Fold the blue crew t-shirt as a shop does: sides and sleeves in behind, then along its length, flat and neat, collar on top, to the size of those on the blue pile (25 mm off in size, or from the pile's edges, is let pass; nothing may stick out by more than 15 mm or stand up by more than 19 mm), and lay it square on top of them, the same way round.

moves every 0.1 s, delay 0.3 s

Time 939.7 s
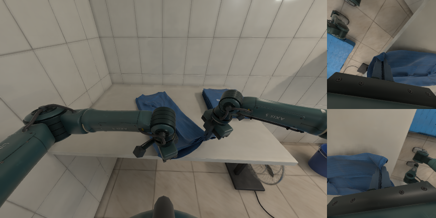C536 R548602338490598515538517409004e614547287 L499601319501597523463479590004e424554309 E500536

R503477496e504488496 L502478495e502493502
R502478496e504490497 L502478496500501499500e502487501
R501479496501500501500 L501478497e501477501
R501479496e501496497 L501479497e500473501
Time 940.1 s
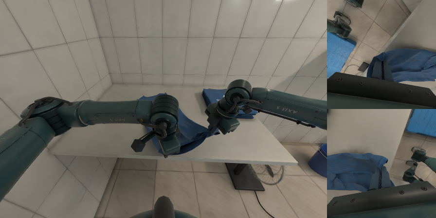C536 R549592336490598516537518409004e615542285 L500591317501597523463479590004e426549310 E500536

R501480497e500492499 L501481497e502480500
R501480498 L501480498e501485500
R501481499 L500481498e500482499
R501483499501500500500 L500483499e499478498
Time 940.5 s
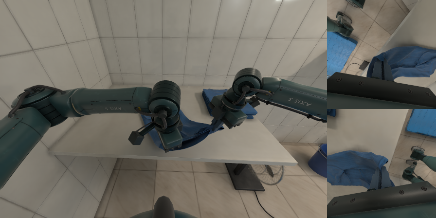C536 R550583335489598517537519409004e616539284 L500582315502597523463479591004e426539310 E500536

R501486499 L500485500e500483498
R500487499 L501487499
R500489500 L501489499
R500492500 L500491500
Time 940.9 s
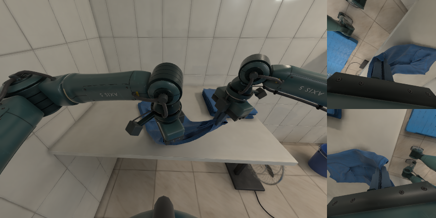C536 R550576334489598517537520409004e616536284 L501575315502597523463479591004e426532310 E500536

R500496500
hold
hold
hold
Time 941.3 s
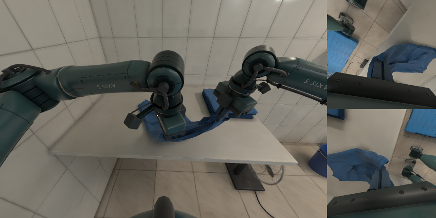C536 R550572334489598517537520409004e616535284 L501571315502597523463479591004e426530310 E500536

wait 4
B504500501
B513501503
B526503506
B538505509
B547506512
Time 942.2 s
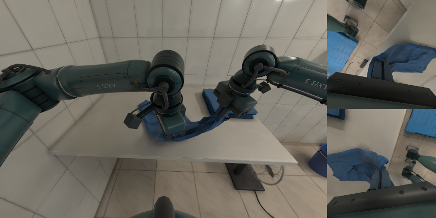C536 R550572334489598517537520409004e616535286 L501571315502597523463479591004e426530311 E500536

B555506514
R500500501 B560506515
B562507516
B561508516
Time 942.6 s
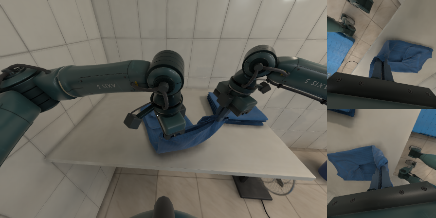C536 R550572334489598517537520409004e615535288 L501571315502597523463479591004e425530313 E500536

B559507515
B554506514
B545505512
B535504509
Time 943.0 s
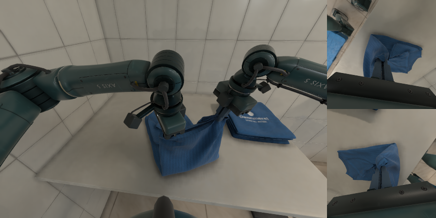C536 R550572334489598517537520409004e615535288 L501571315502597523463479591004e426530312 E500536

R500498498501500500500 B524503506
R500499499 L500499499501500500500 B511501503
hold
hold
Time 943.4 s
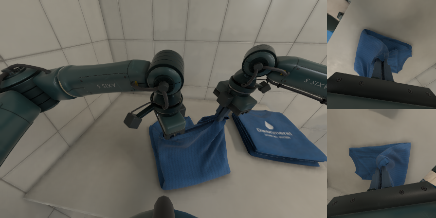C536 R550572334489598517537520409004e616535285 L501571315502597523463480591004e426530310 E500536

hold
hold
hold
hold
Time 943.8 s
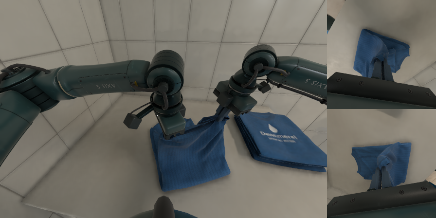C536 R550572334489598518537520409004e616535284 L501571315502597524463479591004e426530310 E500536

hold
hold
hold
hold
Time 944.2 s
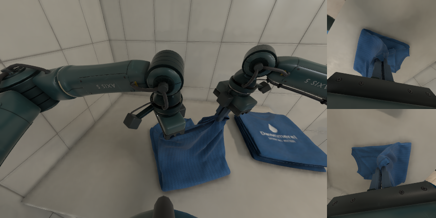C536 R550572334489598518537520409004e616535284 L501571315502597523463479591004e426530310 E500536

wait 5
R499500502499500500500 L499500503499500500500
R498500504498501499500 L497500507498501499500
R497501506497502498500 L496501511497502499500
R496500508497502498500 L495501513496502499500
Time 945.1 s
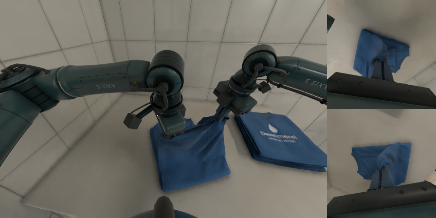C536 R550572335489598517537520409004e616535284 L500571315502597523464479591004e426530310 E500536

R496500509496502499500 L495501514495502499500
R496500510495503498500 L494501515495502499500
R495501510495503498500 L494501517495503498500
R495501511495503498500 L494501518495503498500
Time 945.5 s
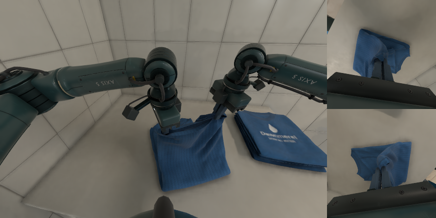C536 R548572338492599512535514407004e612534289 L498571320504599517466486593004e423532309 E500536

R495501511495503498500 L494501518494503498500
R495500511495503498500 L493501518494503499500
R495500511495503498500 L493501517495503499500
R495500510495503498500 L494501516495502499500
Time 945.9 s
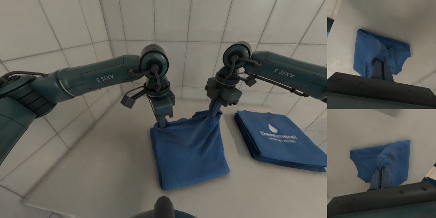C536 R546573342495600504530505405004e605533294 L496572328507599508470495595004e421535309 E500536

R496500509496502498500 L494501515495502499500
R496500508496502498500 L495500513496502499500
R497500506497502498500 L496500511497502499500
R498500505498501499500 L497500508498501499500
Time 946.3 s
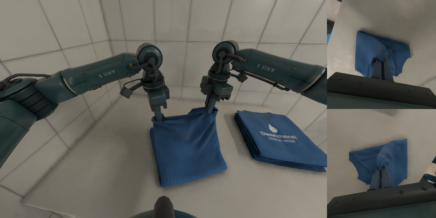C536 R544572347498600497527497404004e599532299 L493572335509600499474503596004e421537309 E500536

L499500504
R499501500499500500500
L500500500500501500500
R500500500
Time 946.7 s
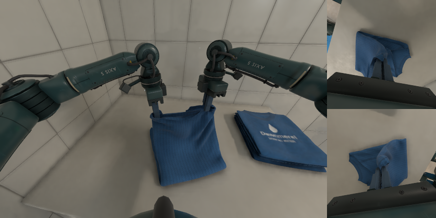C536 R543572349500600493525494403004e595532301 L492572339510599496475506597004e421537309 E500536

L500500500499500500500
hold
hold
hold
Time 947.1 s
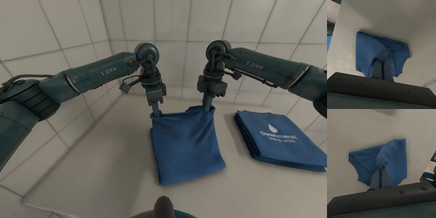C536 R543573349500600493525493403004e595532301 L492572339510599496476507597004e421537309 E500536

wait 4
R500503501 L500503501
R499506503499500500500 L499506502
R499509504 L499509504499500500500
R499510505499500499500 L498510505
R498512506499500499500 L499512506498500499500
